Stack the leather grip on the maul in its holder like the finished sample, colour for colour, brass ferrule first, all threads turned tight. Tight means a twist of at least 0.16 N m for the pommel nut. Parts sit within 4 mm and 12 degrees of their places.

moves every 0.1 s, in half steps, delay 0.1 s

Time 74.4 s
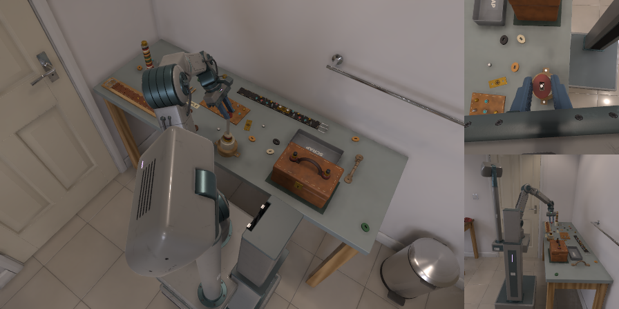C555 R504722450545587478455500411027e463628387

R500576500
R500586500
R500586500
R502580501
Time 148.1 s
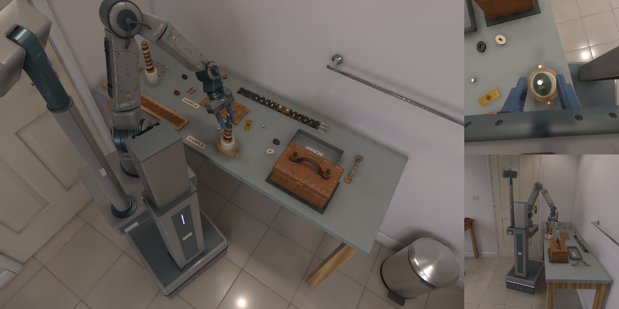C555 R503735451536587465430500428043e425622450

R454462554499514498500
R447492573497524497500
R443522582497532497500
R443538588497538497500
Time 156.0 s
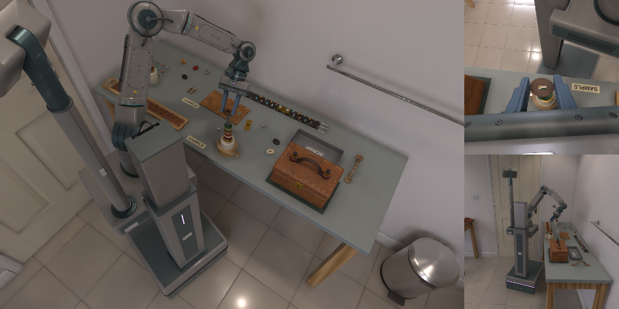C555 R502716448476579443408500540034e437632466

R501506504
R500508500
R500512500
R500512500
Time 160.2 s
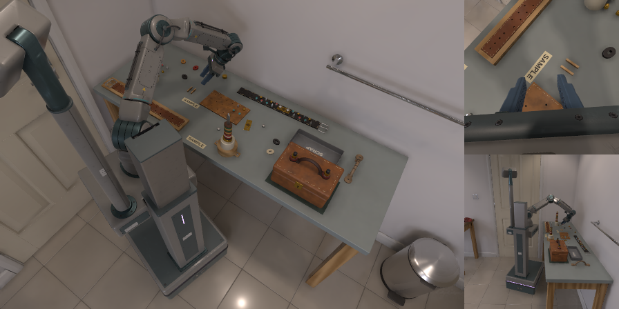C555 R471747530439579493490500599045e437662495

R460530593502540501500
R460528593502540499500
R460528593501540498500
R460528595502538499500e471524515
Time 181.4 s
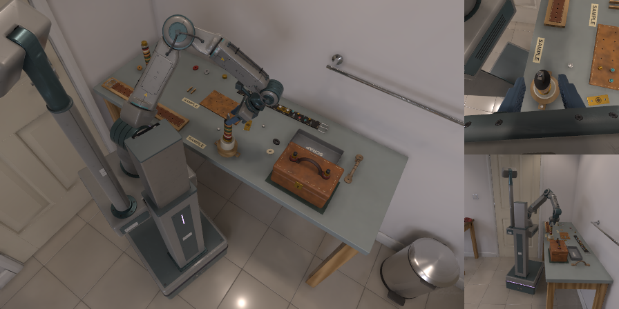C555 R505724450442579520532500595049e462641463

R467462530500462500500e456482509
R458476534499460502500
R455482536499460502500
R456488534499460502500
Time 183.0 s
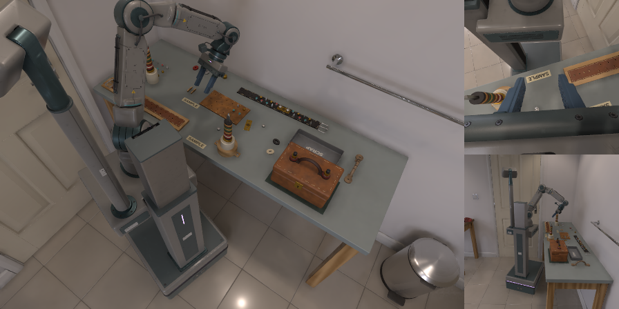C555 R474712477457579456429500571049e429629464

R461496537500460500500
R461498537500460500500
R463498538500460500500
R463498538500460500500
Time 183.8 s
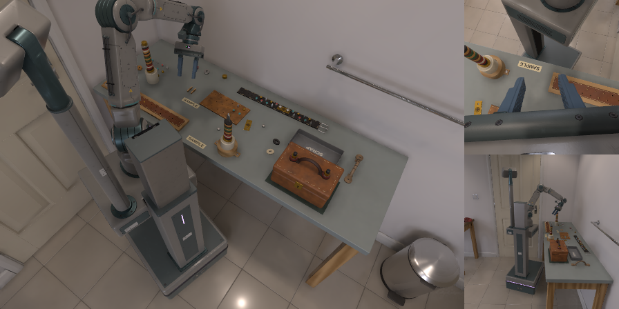C555 R458711493487579440402500520049e417629465

R462498540500460500500
R464498542500460500500
R464498542500460500500
R461498543500460500500
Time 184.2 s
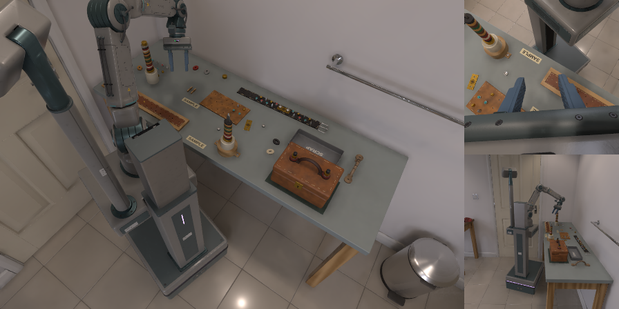C555 R450711501505579439400500492049e411629465

R462498541500462500500
R461498543500460500500
R464496540500462500500
R478498527500476500500
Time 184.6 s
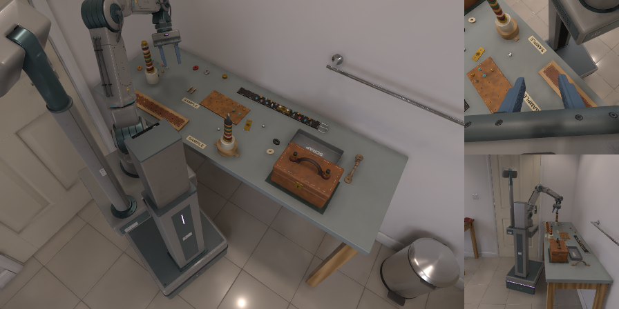C555 R443710510522579443407500464049e405631466

hold
R502500501
hold
hold
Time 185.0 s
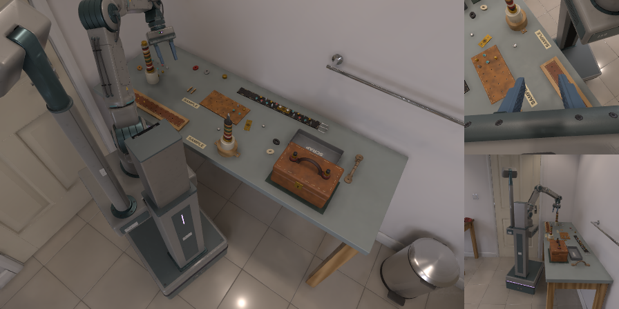C555 R440710514528579445411500454049e404631466

hold
R485500517500484500500
R470498535500468500500
R458498547500460500500
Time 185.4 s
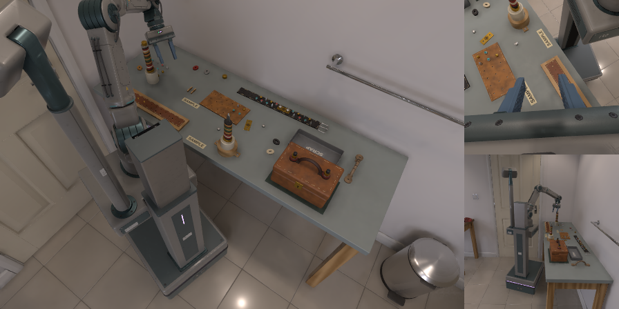C555 R438710516532579447414500448049e403631466

R458498547500460500500
R461496545500458500500
R459496545500458500500
R461498545500460500500
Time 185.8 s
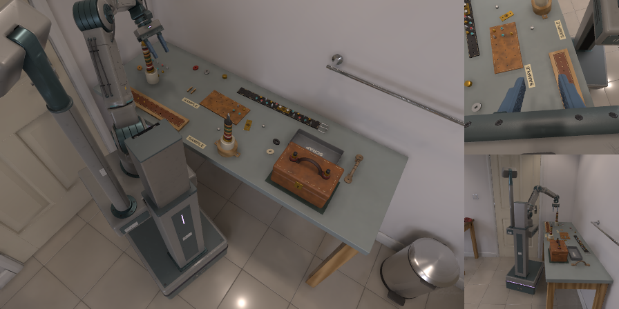C555 R430709525546579459433500426049e399633467

R460498547500460500500
R460498547500460500500
R458498547500460500500
R458498547500460500500
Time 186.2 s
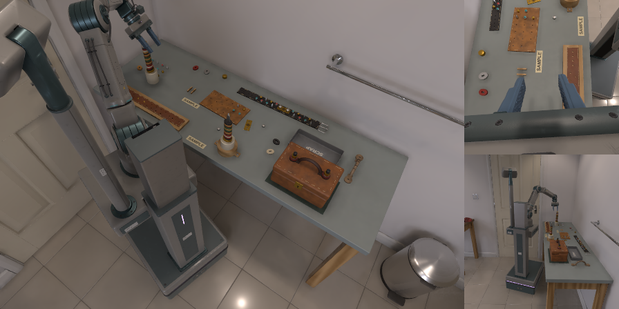C555 R421709535555579473457500410049e395634467

R458496547500460500500
R456498546500460500500
R456498546500460500500
R458500549500460500500
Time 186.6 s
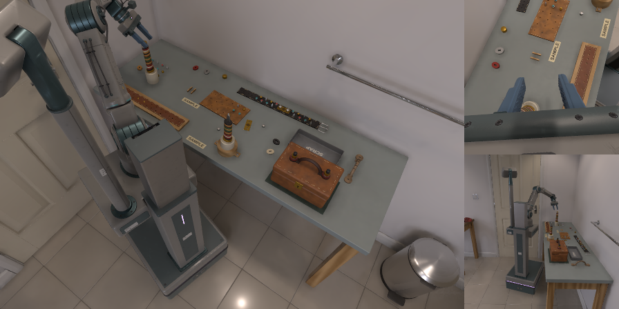C555 R413708545561579490484500401049e391635468

R456498548500460500500
R456500548500460500500
R454500548500460500500
R456502548500460500500
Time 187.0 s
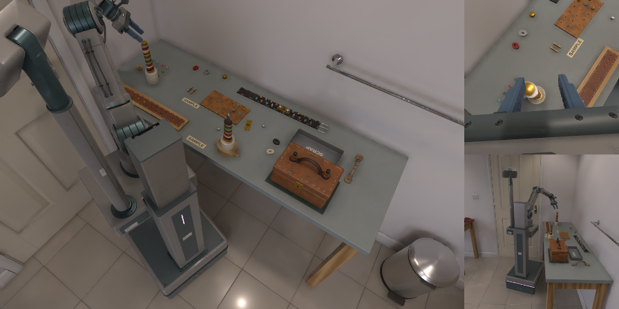C555 R404708555561579507512500401049e389637468

R454504546500460500500
R454506546500460500500
R452512547502460501500
R454532548502460501500
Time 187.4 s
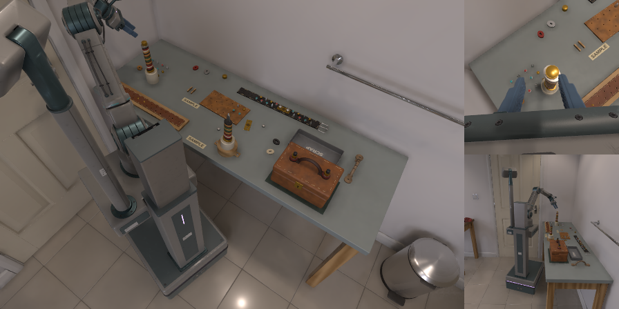C555 R394709564557579524540500408049e387638469

R455556544500462500500
R466584534498468499500
R474604526500476500500
R478614521500480500500
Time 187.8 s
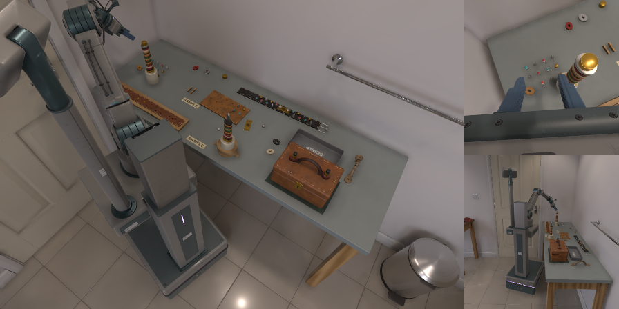C555 R386722573549579537561499421049e385642473

R476616520499482502500
R476614520499482502500
R480614521502482501500e467556530
R480608520502482501500e465558528
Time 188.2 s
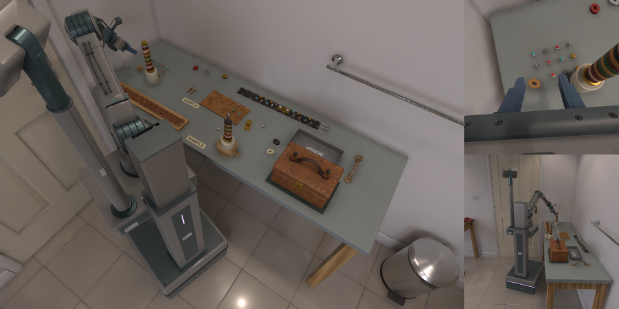C555 R381746577544579543570500429049e380652480

R481598518500482500500
R484572512500486500500
R492548508500492500500
R495522505
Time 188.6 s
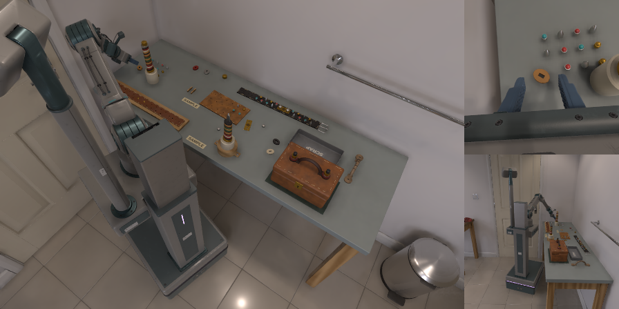C555 R378764580539579548578500437049e375663485

hold
hold
hold
hold
R509518511
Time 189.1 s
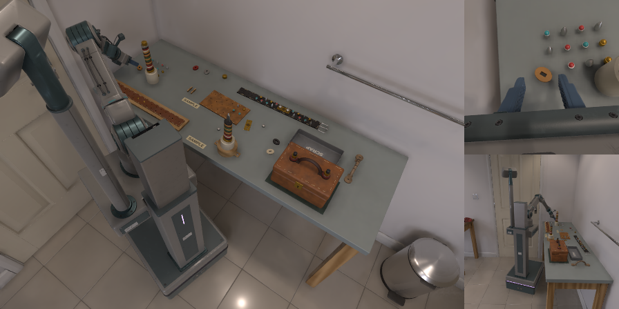C555 R377766581539579548578500437049e374665486

R519536522
R526548526
R520542524
R514534516
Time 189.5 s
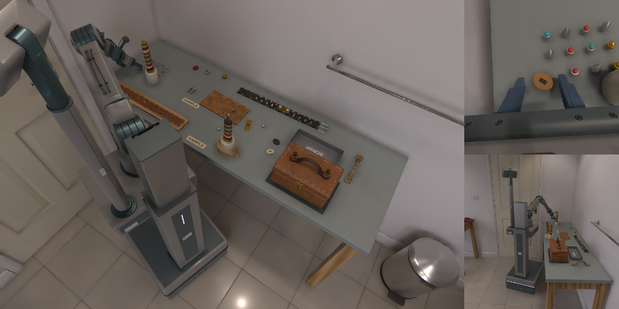C555 R381773585539579548578500437049e375670490

R508526510
R503514503
hold
hold
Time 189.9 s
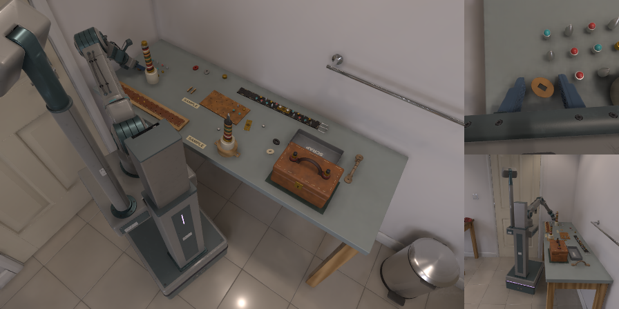C555 R383777586539579548578500437049e375675492

R500500500500498500478
hold
R500500500500500500500
hold
R498500499500500500492
hold
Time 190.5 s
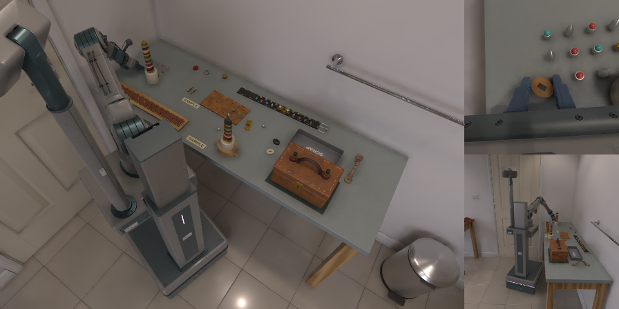C555 R383777587538579548578500438032e375675492

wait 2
R497474495500500500490
R495446488
R496420482500504500500
R505410483500506500500
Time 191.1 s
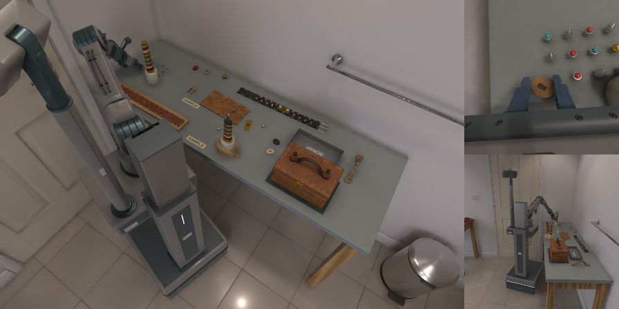C555 R382772586538579549578500438032e376671490

R513398483500508500500
R518390480500510500500
R520386479498512499500
R520388479498512499500
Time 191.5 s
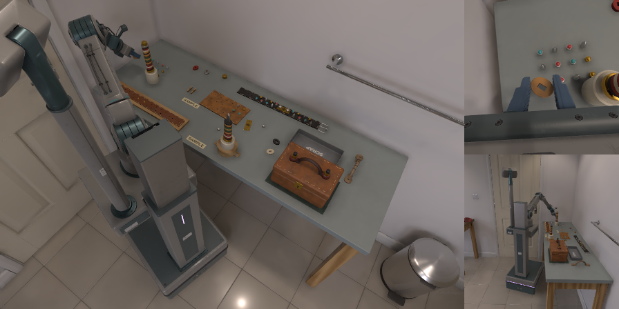C555 R384752582541578547575501434032e380657484

R522388479500510500500
R520388479500510500500
R523388477500512500500
R528394472500516500500
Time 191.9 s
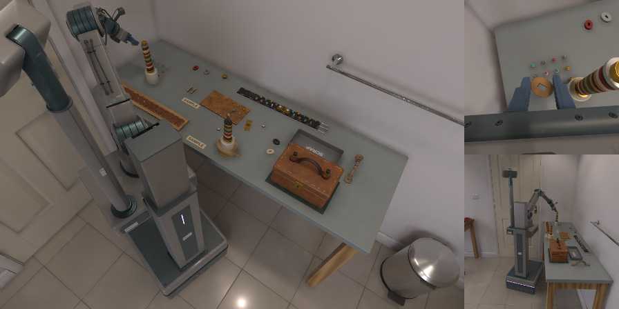C555 R388729577544579544570500429032e386644476

R543410456500524500500
R556430439500530500500
R565458427500536500500
R573482422500538500500
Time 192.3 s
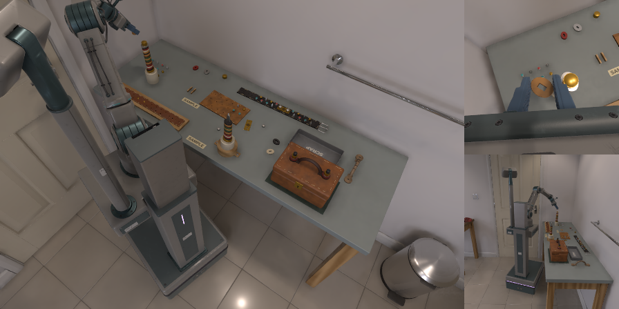C555 R396710568550579536558501419032e391635467

R575498421498540499500
R575502421498540499500
R573502420500540500500
R572504418500540500500
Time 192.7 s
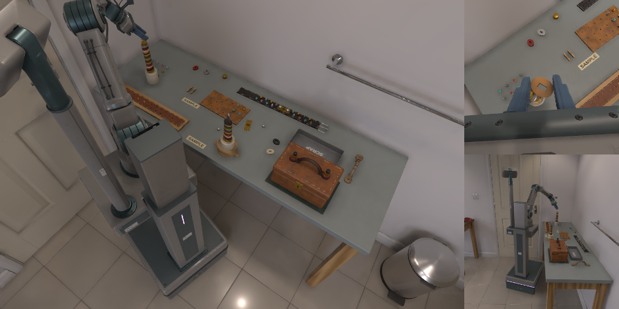C555 R411708552558579521534500406032e395629460

R572506418500540500500
R571506420500540500500
R572504418498540499500
R570504417498540499500
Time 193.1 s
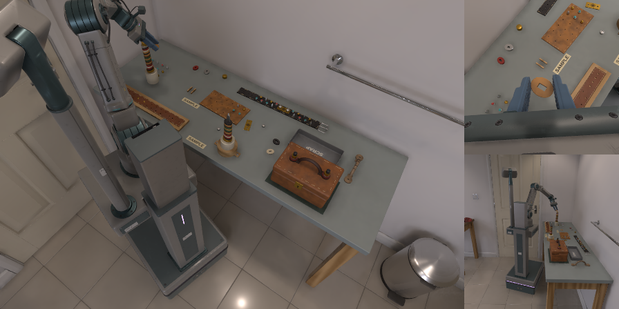C555 R426709535561579505507501400032e400625454

R569506419500540500500
R569506419500540500500
R569506419500540500500
R568504419498538499500
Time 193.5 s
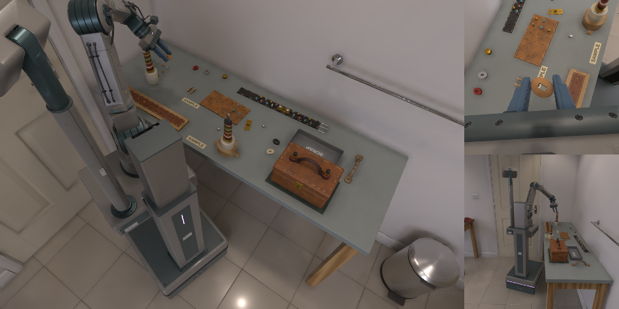C555 R440710518560579487478501402032e405622449

R568504419498538499500
R568506419500540500500
R568506419500540500500
R567504421500540500500
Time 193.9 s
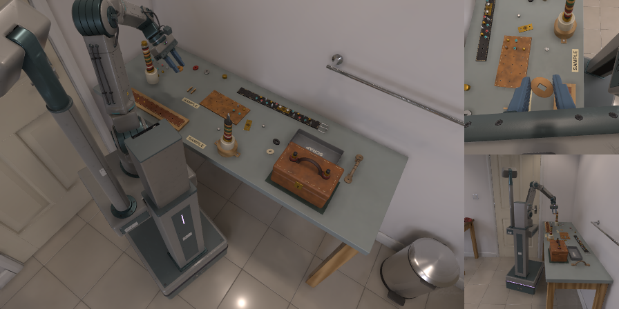C555 R454711502554579471452500412032e410619444

R567504421500538500500
R565506420500538500500
R565506420500538500500
R565504422498540499500
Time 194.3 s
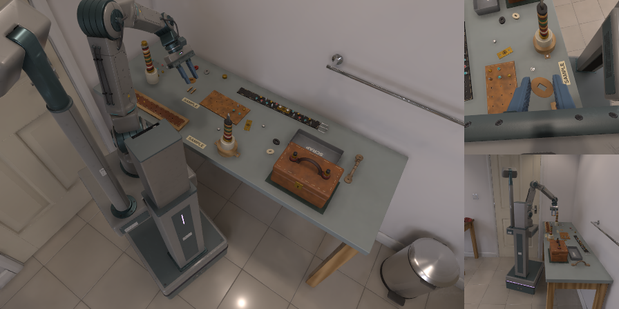C555 R468712485544579457430500429032e415618441

R565504422498540499500
R565504422500540500500
R563504422500538500500
R563504422500538500500
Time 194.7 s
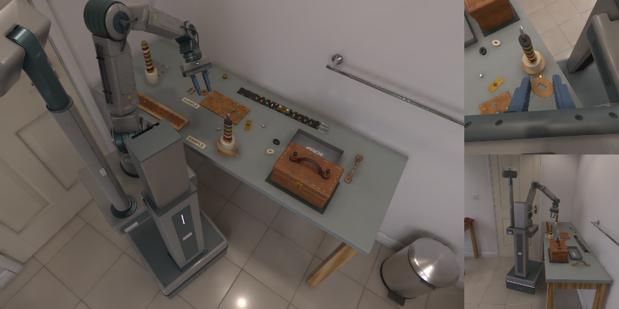C555 R481713469530579446413500451032e420618441

R564506424500538500500
R564506426501538498500
R561504429499536498500
R555502436498534499500
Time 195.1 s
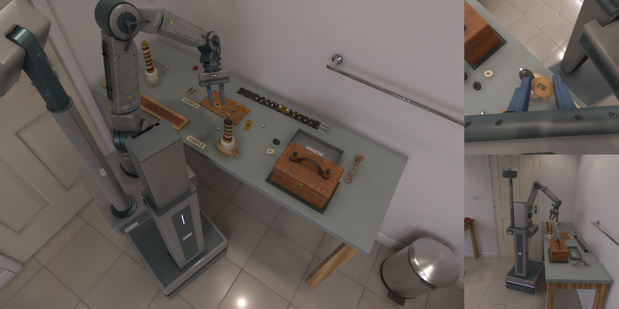C555 R494714453514579440403500477032e426620445

R540502451500526500500
R527502468500516500500
R512500485
hold
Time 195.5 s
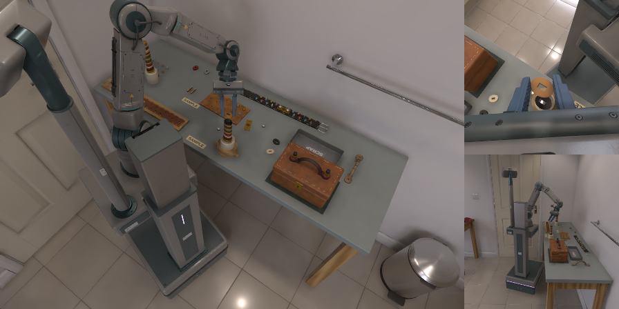C555 R503715442502579439400500496032e432623451

hold
hold
R498504514
R497506526500498500500
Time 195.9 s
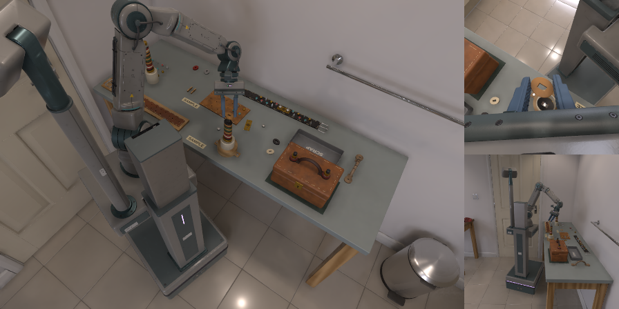C555 R504715442502579438400500496032e432623451

R498506531500496500500
R498506524
R500504516
R499502510
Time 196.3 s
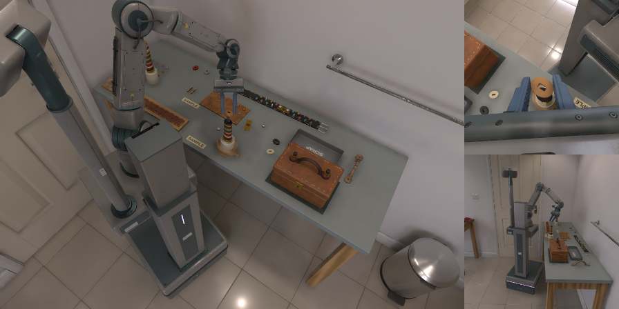C555 R503716447503579438400500495032e432624454

R499506504
R500510500
R500512500
R499510502
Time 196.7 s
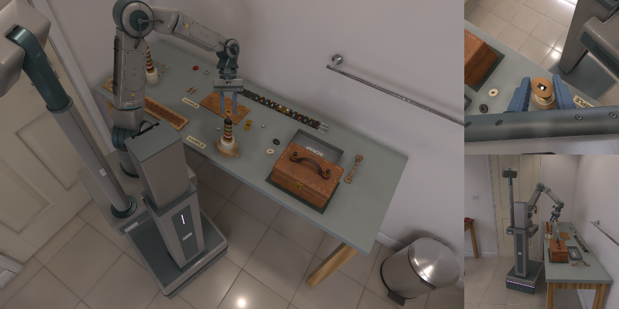C555 R503718448503579439400500495032e432625455

R500506500
hold
hold
R500500500
